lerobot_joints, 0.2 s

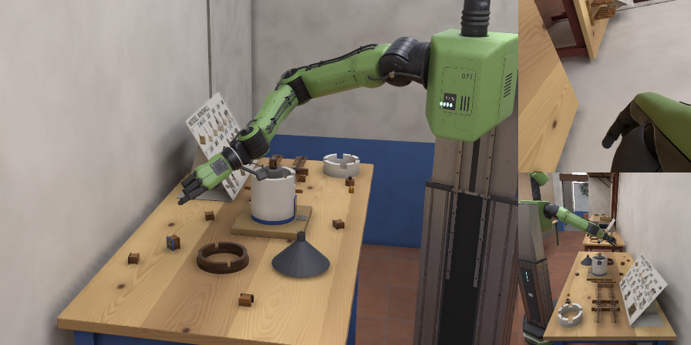R joints -22 72 104 -41 29, 472 -558 989, 24 -70 -67, 97 22 12, 26, tips 15 18 124, 15 75 125, 6 43 74, -10 40 66. Torso joints 776. Base. Camera 1705 534 1643, -77 -54 -34, -57 82 0
{"j1.pos": -21.9, "j2.pos": 72.2, "j3.pos": 104.2, "j4.pos": -41.1, "j5.pos": 29.0, "grip.pos": 27, "thumb_x.pos": 15.1, "thumb_y.pos": 18.3, "thumb_z.pos": 123.8, "index_x.pos": 15.2, "index_y.pos": 75.3, "index_z.pos": 125.1, "middle_x.pos": 6.4, "middle_y.pos": 43.3, "middle_z.pos": 74.1, "ring_x.pos": -9.8, "ring_y.pos": 40.4, "ring_z.pos": 66.1, "t1.pos": 776.1, "forward.pos": 0.0, "left.pos": 0.0, "turn_left.pos": 0.0}

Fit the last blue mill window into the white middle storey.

{"j1.pos": -15.8, "j2.pos": 62.7, "j3.pos": 99.3, "j4.pos": -47.2, "j5.pos": 18.9, "grip.pos": 27, "thumb_x.pos": 15.1, "thumb_y.pos": 18.2, "thumb_z.pos": 123.8, "index_x.pos": 15.3, "index_y.pos": 75.3, "index_z.pos": 125.1, "middle_x.pos": 6.2, "middle_y.pos": 43.4, "middle_z.pos": 73.8, "ring_x.pos": -9.9, "ring_y.pos": 40.9, "ring_z.pos": 65.6, "t1.pos": 776.1, "forward.pos": 0.0, "left.pos": 0.0, "turn_left.pos": 0.0}
